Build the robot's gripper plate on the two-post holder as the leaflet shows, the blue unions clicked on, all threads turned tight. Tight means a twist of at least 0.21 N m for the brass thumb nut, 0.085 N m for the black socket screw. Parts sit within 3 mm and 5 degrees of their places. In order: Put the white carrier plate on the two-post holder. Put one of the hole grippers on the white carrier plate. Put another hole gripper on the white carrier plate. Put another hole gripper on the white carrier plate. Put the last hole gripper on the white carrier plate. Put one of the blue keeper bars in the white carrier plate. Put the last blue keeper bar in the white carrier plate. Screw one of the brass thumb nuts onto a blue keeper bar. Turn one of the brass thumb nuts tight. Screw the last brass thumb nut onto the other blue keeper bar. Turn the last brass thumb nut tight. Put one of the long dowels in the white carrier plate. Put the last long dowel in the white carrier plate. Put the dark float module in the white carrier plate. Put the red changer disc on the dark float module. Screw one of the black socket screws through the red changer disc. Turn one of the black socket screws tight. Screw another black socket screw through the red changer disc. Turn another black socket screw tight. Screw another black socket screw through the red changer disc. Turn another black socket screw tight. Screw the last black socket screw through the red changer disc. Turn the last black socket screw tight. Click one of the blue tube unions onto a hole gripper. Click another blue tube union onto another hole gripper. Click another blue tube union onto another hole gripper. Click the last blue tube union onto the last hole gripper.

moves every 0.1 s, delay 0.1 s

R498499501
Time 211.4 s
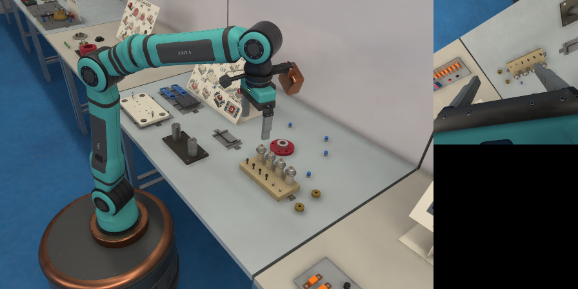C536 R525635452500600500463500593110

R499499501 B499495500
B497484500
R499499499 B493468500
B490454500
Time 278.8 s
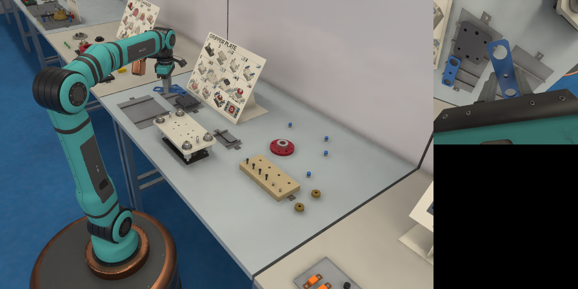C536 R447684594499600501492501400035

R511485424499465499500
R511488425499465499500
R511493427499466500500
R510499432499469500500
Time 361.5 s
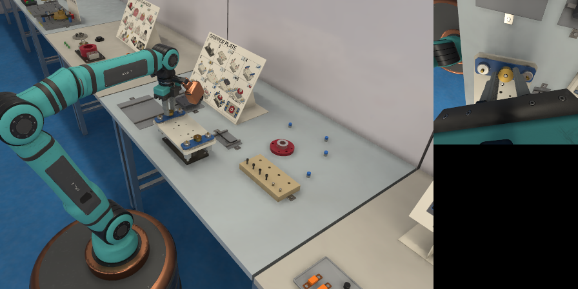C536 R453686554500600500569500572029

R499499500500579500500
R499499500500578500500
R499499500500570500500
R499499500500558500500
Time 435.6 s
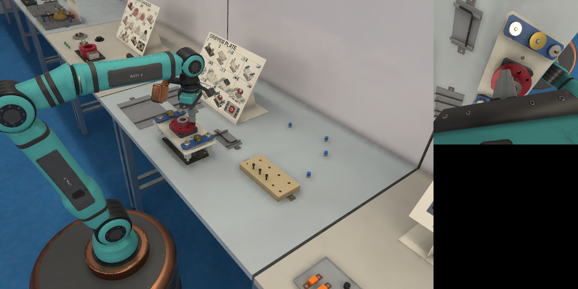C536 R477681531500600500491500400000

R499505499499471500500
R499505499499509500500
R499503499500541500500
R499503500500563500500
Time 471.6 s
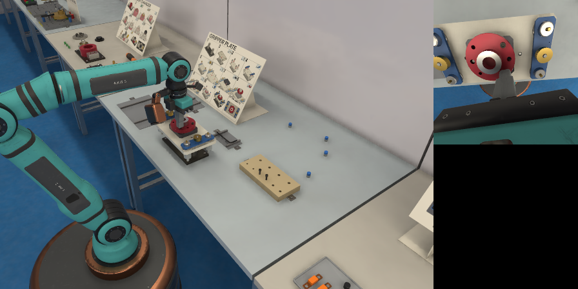C536 R465682523500600500569500428000

R499497500500436500500
R499498500500426500500
R499499500500423500500
R499499500500422500500
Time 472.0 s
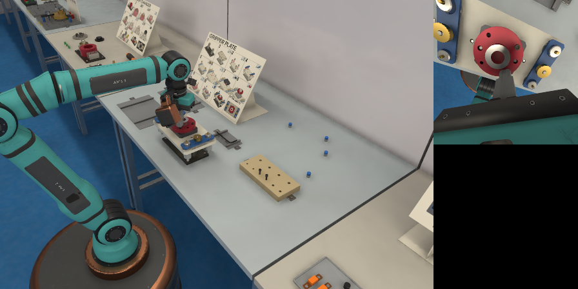C536 R465681523500600500598500483000

R499499500500421500500
R499499500500421500500
R499499499500421500500
R500499499500421500500
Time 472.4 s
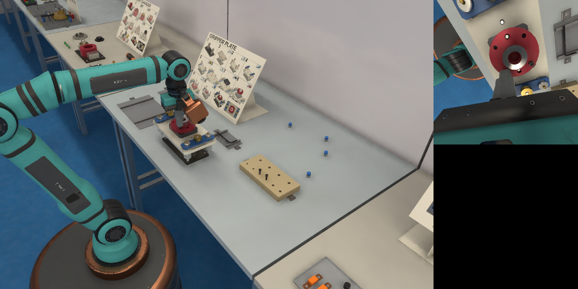C536 R465681523500600500585500553000

R500499499501421500500
R500499500501421500500
R499499500501421500500
R499499500501422500500
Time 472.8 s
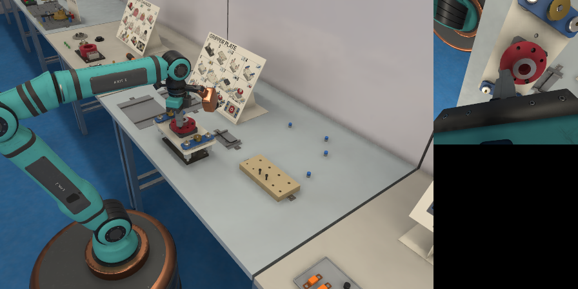C536 R465681523500600500508500600000

R499499500500422500500
R499499499500421500500
R499499499500421500500
R499499499501421500500
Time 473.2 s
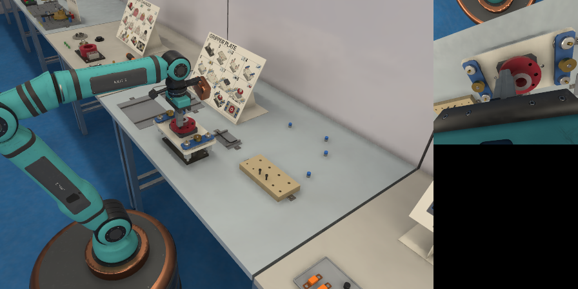C536 R465681523500600499432500573000

R499500500501421500500
R500500500501421500500
R500500500500421500500
R500499500500421500500
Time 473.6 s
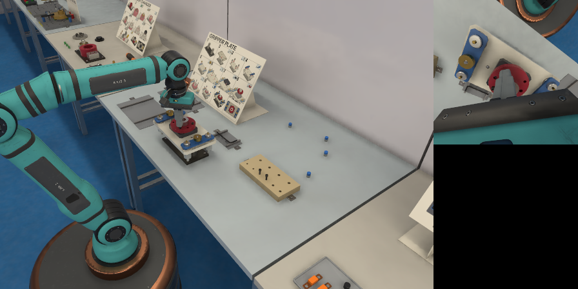C536 R465681523500600500400500498000

R499499500500421500500
R499499500500422500500
R499499499499422500500
R499499499499422500500
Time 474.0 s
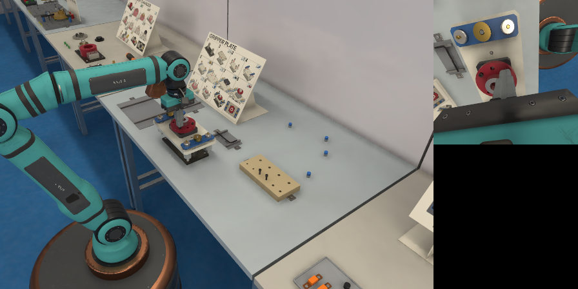C536 R465681523500600501434501425000

R500499500499421500500
R500500500499425500500
R500503500500444500500
R499505500500470500500
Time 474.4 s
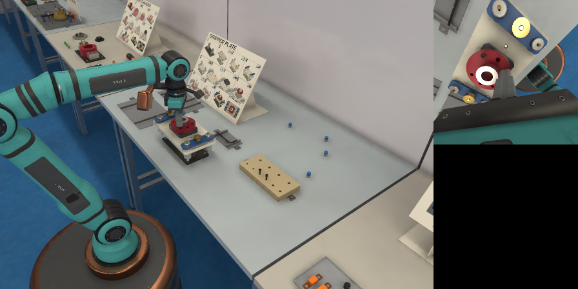C536 R465681523500600500509500400000

R499505500500509500500
R499503500500541500500
R499503500500564500500
R499503500500574500500
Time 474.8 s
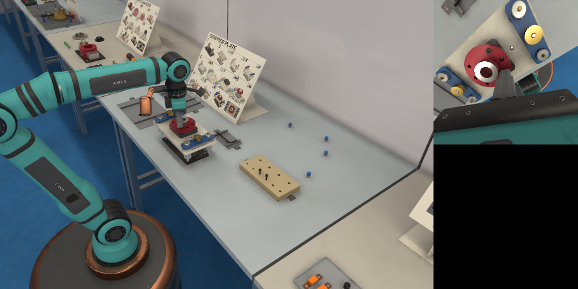C536 R465682523500600500503500400000

R499503500500578501500
R499503500500579501500
R498503500501580501500
R498503500501580500500
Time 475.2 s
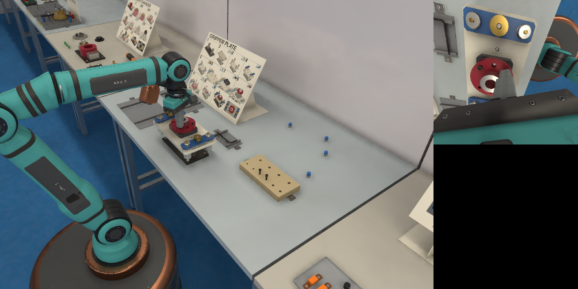C536 R466682523500600500431500428000

R498503500501580500500
R498503500500580500500
R498503500500580500500
R498503500500580500500
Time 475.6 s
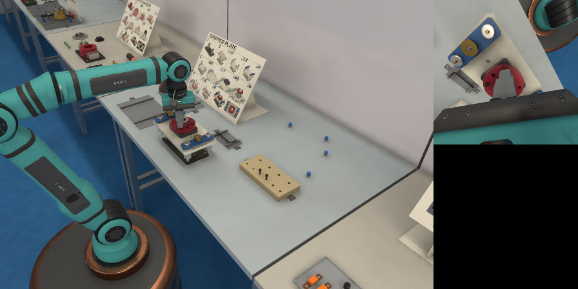C536 R466682523500600500400500503000

R498503500500580500500
R498503501501580500500
R498503501501580500500
R498503501500580500500
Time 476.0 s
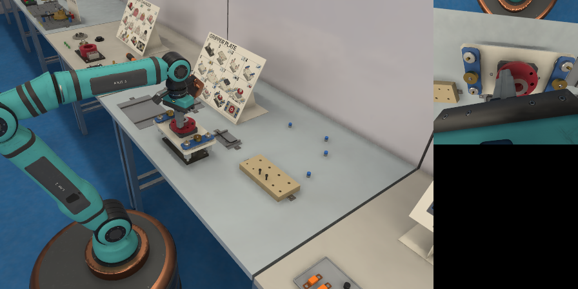C536 R466682523500600500435500576000

R498503501500580500500
R498503501500580500500
R498503501500580500500
R498503501500580500500
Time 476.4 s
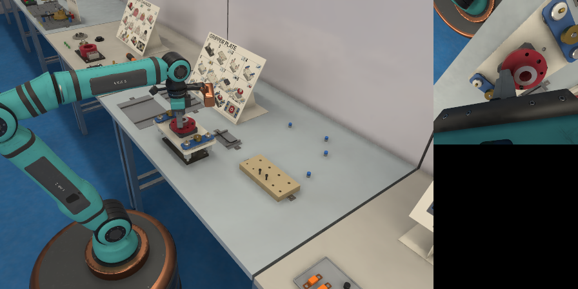C536 R466682523500600500512500599000

R498503501500580500500
R498503501500580500500
R498503501500580500500
R498503501500580501500
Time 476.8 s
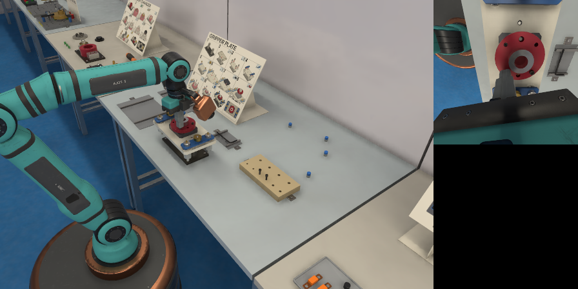C536 R465682523501600500582499558000

R499503501500580501500
R499503501501580501500
R499503501500580501500
R499503501500577500500
